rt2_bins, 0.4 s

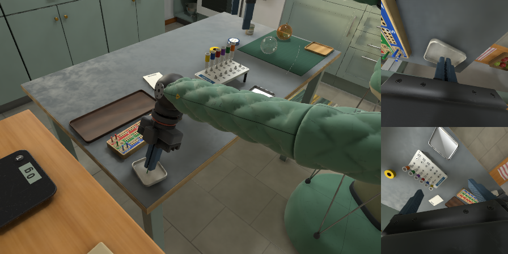R 655 -201 1098, 0 0 -100, 0 100 0, 110. L 952 113 829, 32 28 -91, -65 76 0, 3. Camera 940 592 1386, -14 -73 -66, -99 15 4

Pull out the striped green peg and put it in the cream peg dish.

0 128 128 128 128 128 128 0 128 128 128 128 128 128 194
